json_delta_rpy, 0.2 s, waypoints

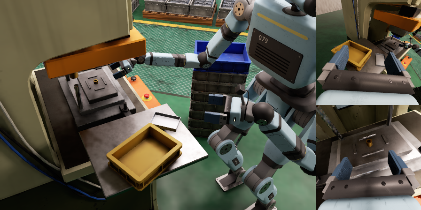R 666 -641 944, 90 -21 -38, -23 -97 0, 94. L 620 178 1255, 72 -70 -7, -70 -71 -6, 94. Camera 1164 782 1940, -37 -67 -65, -87 49 0

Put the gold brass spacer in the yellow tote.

{"right": {"position": {"x": 9.7, "y": -3.0, "z": -1.7}, "rotation": {"roll": -0.3, "pitch": -1.0, "yaw": -0.2}, "grip": 0.57}, "left": {"position": {"x": 0.1, "y": -0.1, "z": -0.1}}}
